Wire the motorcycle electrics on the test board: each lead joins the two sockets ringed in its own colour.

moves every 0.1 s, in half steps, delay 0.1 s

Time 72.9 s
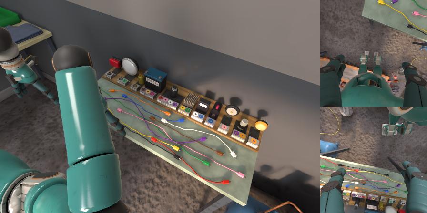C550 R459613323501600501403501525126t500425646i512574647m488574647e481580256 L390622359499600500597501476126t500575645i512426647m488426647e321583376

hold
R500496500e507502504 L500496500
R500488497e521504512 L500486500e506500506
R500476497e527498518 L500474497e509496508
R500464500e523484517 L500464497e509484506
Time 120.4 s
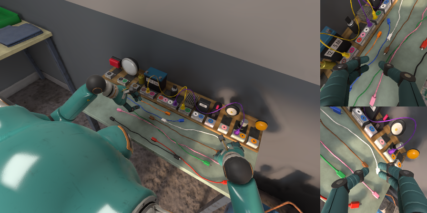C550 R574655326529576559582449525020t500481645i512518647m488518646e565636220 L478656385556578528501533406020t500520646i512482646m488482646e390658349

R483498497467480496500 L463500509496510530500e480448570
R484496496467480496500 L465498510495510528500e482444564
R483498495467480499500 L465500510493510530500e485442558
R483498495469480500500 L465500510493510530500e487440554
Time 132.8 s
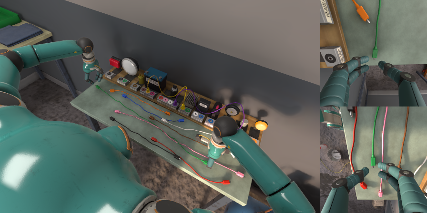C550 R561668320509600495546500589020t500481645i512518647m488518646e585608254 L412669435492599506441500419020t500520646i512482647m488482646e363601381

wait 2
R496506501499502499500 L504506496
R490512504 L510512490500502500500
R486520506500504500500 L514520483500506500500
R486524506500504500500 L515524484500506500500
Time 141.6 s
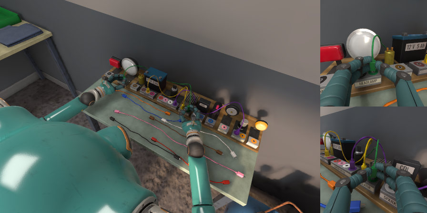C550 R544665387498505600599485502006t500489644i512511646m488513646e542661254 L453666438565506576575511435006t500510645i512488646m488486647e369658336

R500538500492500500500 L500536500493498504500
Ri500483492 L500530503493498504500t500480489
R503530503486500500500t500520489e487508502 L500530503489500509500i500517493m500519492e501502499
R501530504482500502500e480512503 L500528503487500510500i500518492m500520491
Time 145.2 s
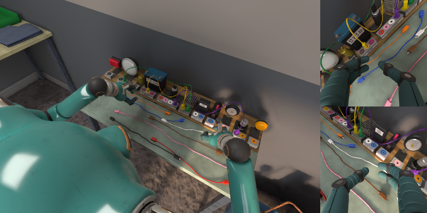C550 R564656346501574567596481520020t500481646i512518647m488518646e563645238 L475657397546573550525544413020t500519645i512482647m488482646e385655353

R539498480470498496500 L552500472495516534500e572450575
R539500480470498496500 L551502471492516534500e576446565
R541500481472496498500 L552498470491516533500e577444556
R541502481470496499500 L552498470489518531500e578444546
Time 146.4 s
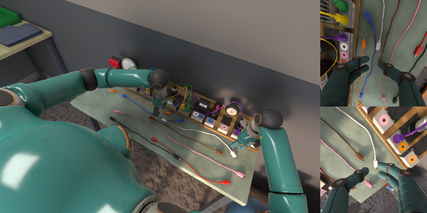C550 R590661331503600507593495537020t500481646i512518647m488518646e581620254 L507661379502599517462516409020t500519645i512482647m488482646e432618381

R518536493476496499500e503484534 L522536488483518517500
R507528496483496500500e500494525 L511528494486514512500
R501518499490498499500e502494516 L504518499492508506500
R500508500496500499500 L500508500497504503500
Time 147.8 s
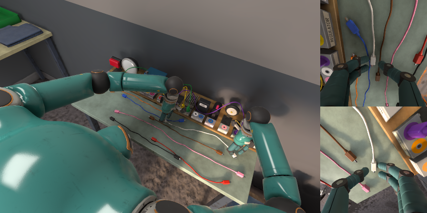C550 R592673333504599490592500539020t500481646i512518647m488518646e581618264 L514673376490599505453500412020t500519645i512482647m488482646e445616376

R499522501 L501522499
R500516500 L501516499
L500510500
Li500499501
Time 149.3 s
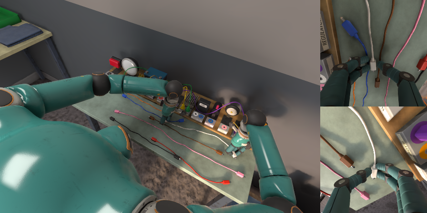C550 R592677333504599491592500538009t500488643i512514645m488514645e581620264 L514677375491599505454500411017t500517645i512482646m488484646e445618375

Ri500495499m500494498 L496508493
L496512496i500503500
L497512497
Rt500506498 Lt500496500i500500501m500505500
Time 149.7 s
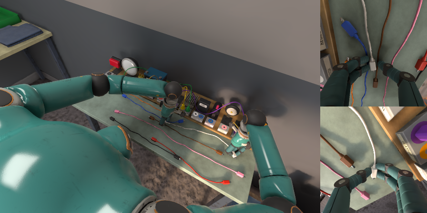C550 R592677333504599491592500538009t500488643i512514645m488514645e580620264 L513677374491599506454501411017t500518645i512482646m488484646e444618375

hold
Lt500496500
Lt500496501i500499501m500504500
Lt500498499i500502500m500503499
Lt500494497i500506499m500507498
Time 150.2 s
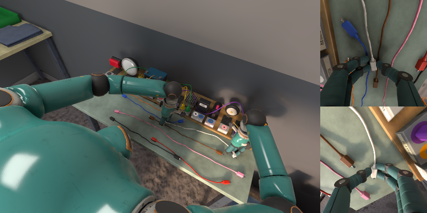C550 R592677333504599491592500538008t500488644i512514645m488514645e580620264 L513677374491599506454501411012t500514646i512482646m488487647e444618375

Lt500489495i500510498m500510496
Lm500510496
hold
hold
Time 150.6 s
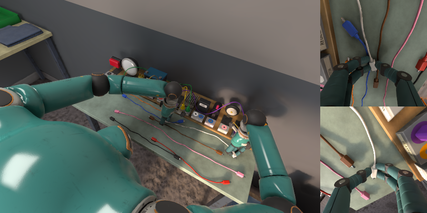C550 R592677333504599491592500538008t500488644i512513645m488514645e580620264 L513677374491599506454501411008t500511644i512484646m488487647e444618375

R500494500 L497502494
R497482500 L498490493
R496458504503500500500t500505499i500497500 L501466493499498499500
R493438504506502500500t500503499i500498500m500496499 L504440496503496494500
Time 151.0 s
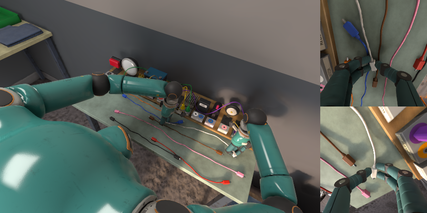C550 R591673333504600491592500538009t500488644i512514645m488514645e581618264 L513674373492600505454500411007t500511644i512486646m488487647e444617376

R487424507511506500500 L503424497505488489500
R480420512517508500500t500504498i500497499m500495499e515460479 L501418499505482483500e479462527
R473416522521510501500 L499416510507478479500
R471416533524510501500 L495416523507476476500
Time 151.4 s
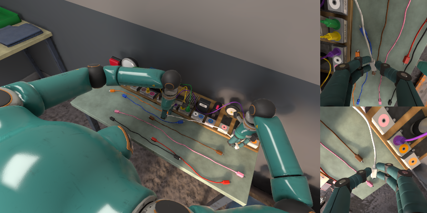C550 R588658336505600501594495534009t500488644i512514646m488514646e584612262 L514658373501600509463509407007t500511644i512486646m488487647e442611380

R470422549525510502500 L493424538504474476500
R471428558525512502500 L496430552504474476500
R474448564523512503500 L501446559504476476500
R475468565523510503500 L502466561502476475500
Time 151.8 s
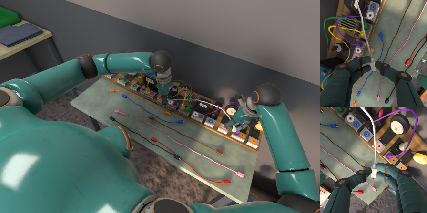C550 R581640349504598521597491523009t500488644i512514646m488513646e584607266 L514641384519597516487519403007t500511644i512486646m488487647e432604386

R477486567524510504500 L501486562501474473500
R475496568526510505500 L499496564502476472500
R475502565524512504500e485530524 L498502562501476473500e456528505
R477502561525512502500e483532523 L497502561500476472500e458532501
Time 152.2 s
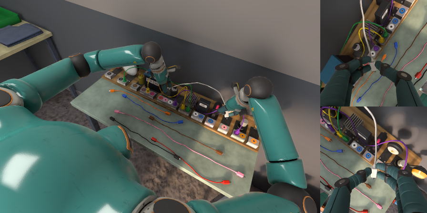C550 R577638362503593536598490515009t500488644i512514646m488513646e583610271 L514639396533592521506521402007t500511644i512486646m488487647e425606388

R470504557526510505500 L495504551500478472500
R461504551526508505500 L495502540500482472500
R450504543523506503500 L499502521500486475500
R444502538521504501500 L504502504503490477500
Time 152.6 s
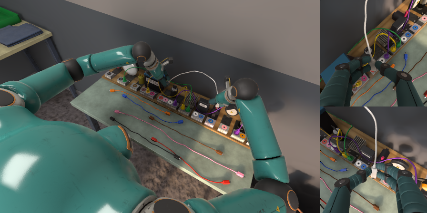C550 R569638374504585553599492506009t500488644i512514646m488513646e579616275 L513639406548584527525516405007t500511644i512486646m488487647e416612388

R448504530521502501500 L514502491505496480500
R455506526524500501500 L520504486508500477500
R465510519531500500500 L524510484511502472500
R470516513535498498500e478558462 L521518484514502469500
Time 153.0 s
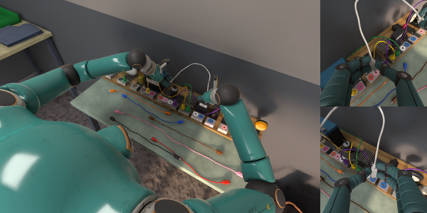C550 R558638381504574567600491504009t500488644i512514646m488513646e576623276 L517639405560573532530516406007t500511644i512486646m488487647e412618386

R480528506537498499500 L514530486514500466500
R487542502538500501500 L508542489514500466500
R491558494537500499500e451584433 L501556490514502466500e458590440
R497562492537500499500t500506498i500495498m500494497e442580433 L498560490514504466500e464602420
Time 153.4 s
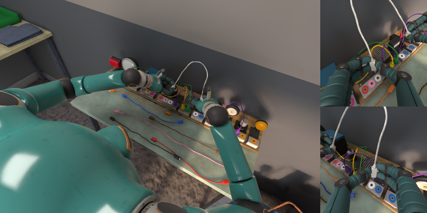C550 R554645383503553585600491502009t500488644i512514646m488513646e570636266 L520646402576552538534518408007t500511644i512486646m488487647e405631380

R497556492534500500500t500505499i500496499m500495498 L498554490512504470500e493630370
R498546493530500498500t500504499 L494546497511500474500e509618356
R498540493530500498500e444546463 L490546502511496474500e500574391
R497534494531500500500t500505498e437548467 L494536500512498470500e489542428
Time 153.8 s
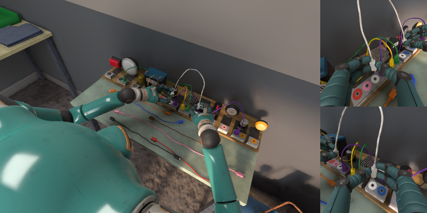C550 R554655381503531595599490500009t500487645i512513646m488513646e559650254 L520656401586531540536518409007t500511644i512486646m488487647e402656356

R496530496531500500500e443540475 L494530497511500472500e492528445
R500516497524500498500e462524485 L497516497510500479500e497518463
R503504497514500500500 L499504499507500487500e500508480
R501502499507500501500
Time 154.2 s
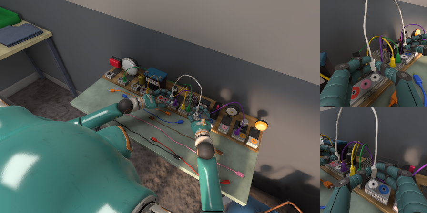C550 R553659381503511599599489498009t500488644i512513646m488513646e548658248 L519661400590512542539519410007t500511644i512486646m488487647e400663343

L500500500500500497500
hold
hold
hold
R500502500501500499500 L501502499503500500500
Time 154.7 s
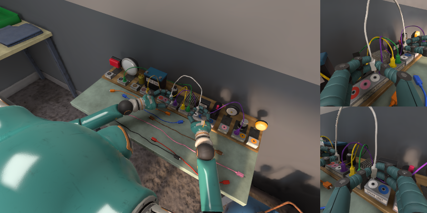C550 R553660381503510599599490498009t500488644i512513646m488513646e548658248 L519661400590510542540518410007t500511644i512486646m488487647e400663343

R500504500503500497500 L499504499506500500500
R499508499504500496500 L499510499510500498500
R499508496506500494500e484508496 L497512500514500497500
R500510497506500494500 L499512499511500497500e501506487
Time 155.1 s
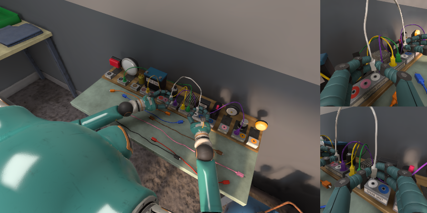C550 R553661381503508600599487498009t500488644i512513646m488513646e547658248 L519662400590507542540523411007t500511644i512486646m488487647e400663342

R501512499 L497512500507500498500
R500518500 L499518499
R500520500 L500520500
R500518500 L500520500
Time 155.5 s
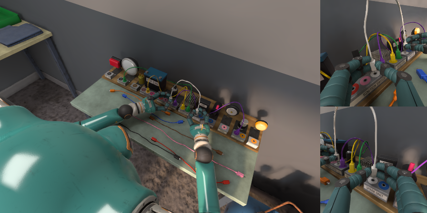C550 R553664380503506600599486498009t500488644i512513646m488513646e546659247 L519665400590504543540527412007t500511644i512486646m488487647e400664341

R501514499 L500512500
L500512500
Rt500507497i500495498m500494498
R500508500t500508497i500494498m500493498
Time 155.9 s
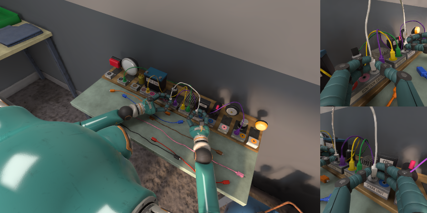C550 R553665380503505600599485498009t500488644i512513646m488513646e546659247 L519667400590504543540527413007t500511644i512486646m488487647e400663341

hold
hold
R501522501496502499500t500510496i500491497m500491497 L501520501499500504500t500489495i500508497m500513495e506504491
R501534501494502500500t500518491i500485494m500485494 L501532501497500506500t500482491i500513494m500518492
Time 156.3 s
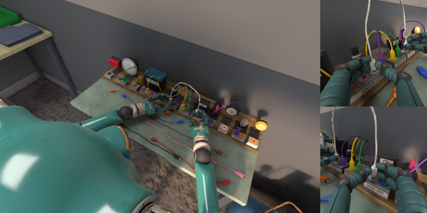C550 R553665380503505600599485498008t500488644i512513646m488513646e546659247 L519667400590504543540527413007t500511644i512486646m488487647e400664341

R500536500493500502500t500520489i500483493m500483492e490506502 L500532500t500479489i500516493m500521491
R500534500t500520489m500482492 L501528501496500507500
R501532501486500500500 L501528501493500513500
R501526501484500502500 L501526501492500514500i500517493e510508481
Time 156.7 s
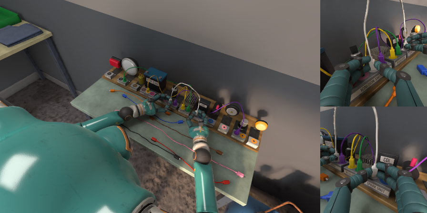C550 R553667380503506600599485497007t500490644i512513646m488513646e544660248 L519668400590505543540527412006t500509644i512486646m488487647e401664340

R501528499497500503500i500482493 L500528500497500503500m500522490e501504493
R501530496510500501500 L497530500504500490500e486498512
R503528497501500501500 L499528501501500499500e490500507
R503526497489500503500 L499526501496500510500e501504490
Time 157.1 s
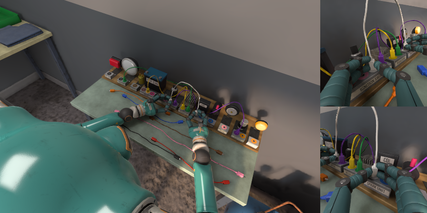C550 R553667381504502600599484497007t500490644i512513646m488513646e544660248 L519669400590500543541527413005t500509644i512486646m488486647e401664339

L499526501493502513500e503504489
R503526497490500502500 L499526501494502509500e500502494
Le497502497
hold
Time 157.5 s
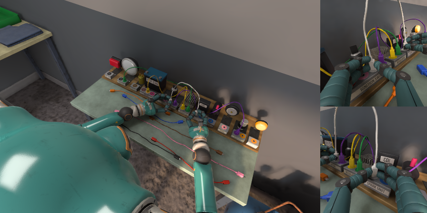C550 R553667380504505600599484497006t500490644i512513646m488513646e544660248 L519668400590504543540527413005t500509644i512486646m488486647e402665338

Rt500518491i500484493m500484493
R501520499494500503500t500515493i500486494m500486494
R501512499497500503500t500513494i500488495m500488495
R501508499t500511495i500489496m500489496
R501504501499500501500t500510495i500490496m500490496
R501500501t500510496i500491497m500490497
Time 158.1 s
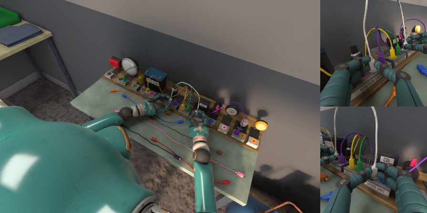C550 R553667380504505600599485497007t500489644i512513646m488513646e543661248 L519668400590504543540527413005t500509644i512486646m488486647e402665338

R501498501t500509496m500491497
Rt500507497i500493497m500492497
R499496501t500506498i500495498m500494498
Ri500494498m500493498
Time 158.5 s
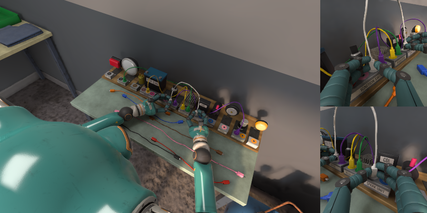C550 R553667380504506600599485497008t500488644i512513646m488513646e543661248 L519668400590504543540527413005t500509644i512486646m488486647e402665338

Rt500508497i500493498m500492497
Rt500509496i500492497m500491497
hold
R501500501t500511495i500492497m500490496 L499526501
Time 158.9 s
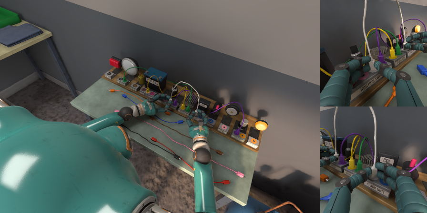C550 R553666380504506600599485497007t500488645i512512646m488513647e543661248 L519668400590504543540527413005t500509644i512486646m488486647e402665338

Rt500513494i500491496m500488495 L500518500t500484492i500514495m500520492
L500508500t500485492i500513495m500519492
Rt500509497i500494498m500492497 L503506500t500490495i500510497m500514495
Rt500501499i500500499m500498499 L501504499t500500499i500503499m500505497
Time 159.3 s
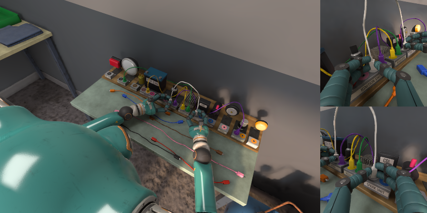C550 R553666381504506600599485497007t500488645i512511646m488513646e543661248 L519668400590506543540527412006t500509644i512486646m488487647e403665336

R500500494t500495501i500504501m500503500 L497502497t500507501i500499501m500498499
R498500487t500495501i500505501 L490502493t500507501i500498501m500497499
R495502468t500495501i500504501m500503500 L473498485t500506501
R495496451t500498500m500501500 L459490477t500503501
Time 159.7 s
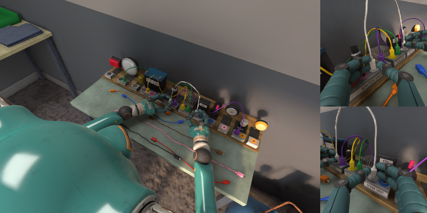C550 R553665378504505600599485497015t500483646i512515647m488516646e542661245 L516668398590507542539527412015t500517645i512485647m488484646e400666334

R495490439494498497500 L449484470500500506500t500501500
R493486435487498493500t500498500i500502500m500502500e482498441 L446480464499500513500t500502500i500497500m500498500
R498482431479498488500 L444476463496500521500e474508449
R503478428470498482500 L441472463493500530500i500498500
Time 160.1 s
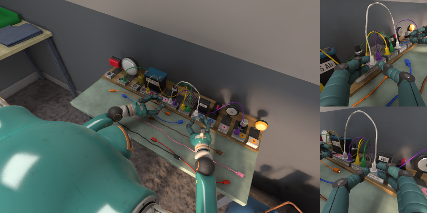C550 R552662366503512599598481499018t500482646i512517647m488517647e540661235 L506663392590513542537529412018t500518645i512483647m488483646e395668327

R512480428466496481500 L439474465495502534500
R517480428464496482500 L439476471495502534500
R525484435464494482500 L442482480493502535500
R530488443466494484500 L446488487493504535500
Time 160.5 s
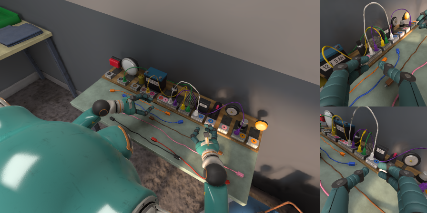C550 R555657349505535593594468507020t500481646i512518647m488518647e543656224 L493658385584536541529533410020t500519645i512482647m488482646e390668321

R536494454466492484500 L453494496493504535500
R539496460466490484500 L458498503493504535500e498486557
R542498463466490484500 L460498506493506535500e502484561
R543498461466490484500 L459500508492506534500e502480564
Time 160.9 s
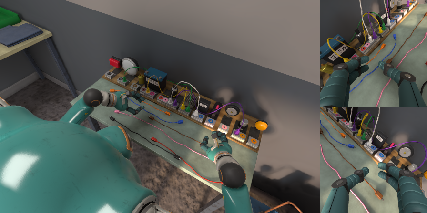C550 R563656339505557582589460522020t500481646i512518647m488518647e558642219 L482657384572559537518536408020t500519645i512482647m488482646e387665331

R542498463464488485500 L458500506492506534500e504476565
R543498464466488486500 L458500506491506535500e504472565
R542498465464486488500 L460498506491506535500e497462572
R541496464464486488500 L460500506492506534500e487452579
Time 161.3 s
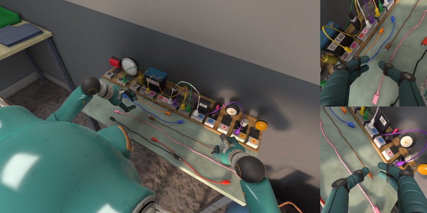C550 R572656330507575565581458540020t500481646i512518647m488518647e571627218 L473657385556577530505533406020t500519645i512482647m488482646e387661344

R541498464466486489500 L460502506492508534500e481448577
R541500464466484489500 L459500508489508534500e484444571
R543498464465484491500 L459496508489508534500e487442565
R542502463465484493500 L459502508489508534500e487444557
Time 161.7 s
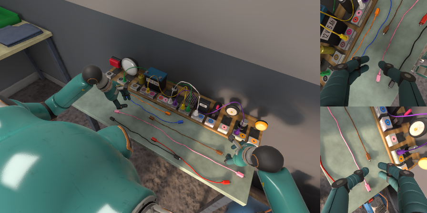C550 R581656322508589544572464560020t500481646i512518647m488518647e578612221 L463657387536591522492526404020t500519645i512482647m488482646e384649361

R541508464465482493500 L460510506489508531500e485446550
R541516464466482492500 L462516508489508531500e484448543
R539530466466482495500 L462530508488508533500e485448538
R536538468465482496500 L466536506488508533500e489446534
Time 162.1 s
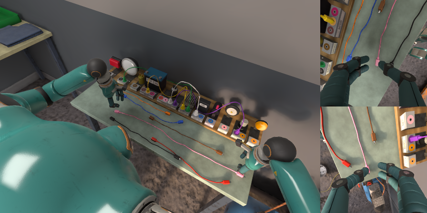C550 R590659313508598520561479576020t500481646i512518647m488518647e582604226 L454659388514598513481515403020t500519645i512482647m488482646e381638372

R527542478466484498500 L476540505488508530500e502456530
R518536487470486499500 L485536504489508526500e513466527
R508530494479488499500 L492530503492504520500e514478520
R503516497487492499500 L497516500495502511500e510486513
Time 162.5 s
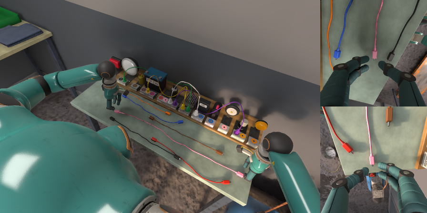C550 R596668309509600497551498586020t500481646i512518647m488518647e584607236 L448668389492600504474501403020t500519645i512482647m488482646e381627379

L500506500e504492504
R499504499
hold
hold
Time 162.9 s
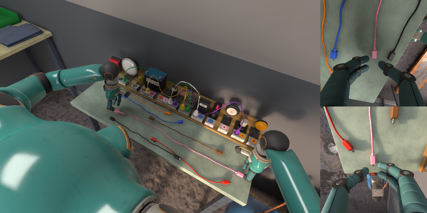C550 R596669308509599494549501587020t500481646i512518647m488518647e584608237 L448669389490599502474500404020t500519645i512482647m488482646e382626380

hold
hold
R494506503 L506508497
R489514506500502500500 L511514494e506496506
R483522509 L515522493e509488511
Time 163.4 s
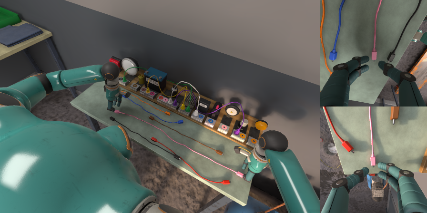C550 R595669309509599495550500587020t500481646i512518647m488518647e584608237 L449670389490599502474500404020t500519645i512482647m488482646e382626380

R482526510500502500500 L517526494e510486510
R487528507 L511528497e506490506
R496528501 L504528499e500494503
R497524497 L500522500
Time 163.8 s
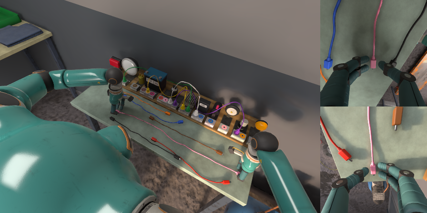C550 R592676310509599494551500586020t500481646i512518647m488518647e583613239 L452676387490599502474500404020t500519645i512482647m488482646e384624382

R500514500 L500514500
R500508500
hold
Ri500502501
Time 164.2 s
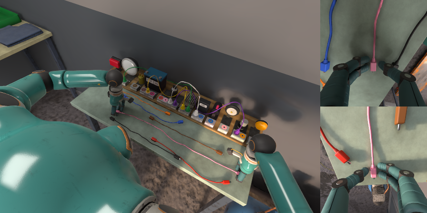C550 R592677310509599495551500586020t500481646i512517646m488518647e583613239 L452677388490599503474500404019t500519645i512483646m488482646e384624382

Li500498501
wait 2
R500504500t500502499i500500501m500499499 Lt500499500i500499501m500501500
Rt500506498i500497500m500495499 L501504499t500495499i500503500m500504499
Rt500510496i500494498m500493498 Lt500491497i500506499m500507498
Rt500510497i500493498m500493498 Lt500490496i500507498m500508497
Rm500494498 Lt500492497i500507498m500507498
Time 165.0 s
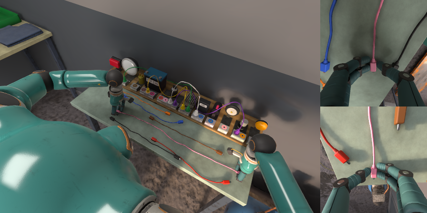C550 R592677311509599495551500586010t500487643i512514645m488514645e583614239 L452678388490600503474500403010t500513644i512486645m488486645e384624382

R500500497m500494498 Li500504499
Rt500505498i500496499m500493498 Li500504499
Rt500504499m500494499
Rt500503499i500497500m500497499
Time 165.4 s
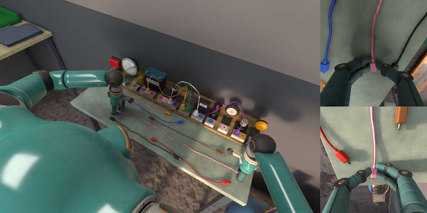C550 R592677310509599495551500586008t500488643i512513645m488513645e583613239 L452678388490599503474500404008t500512643i512487645m488486645e384624382

Rm500496499
Rt500504499 L500500500
R500494500 L500492500
R497484500 L501482499t500496499i500503500m500505499e500478511
